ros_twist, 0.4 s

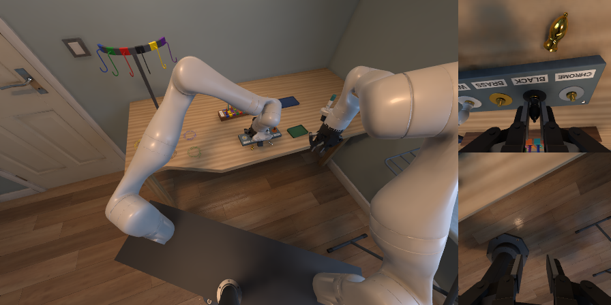R 550 -233 156, -1 1 -100, 14 -99 -1, 30. L 653 69 52, 45 21 -87, -43 90 -1, 13. Camera 14 21 717, 57 17 -81, 29 -96 0

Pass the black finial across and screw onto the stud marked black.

right_twist: {linear: {x: 0.000, y: 0.000, z: 0.000}, angular: {x: 0.00, y: 0.00, z: 0.00}}
right_gripper: {position: 0.030}
left_twist: {linear: {x: -0.002, y: 0.005, z: 0.000}, angular: {x: 0.01, y: 0.01, z: -0.75}}
left_gripper: {position: 0.000}
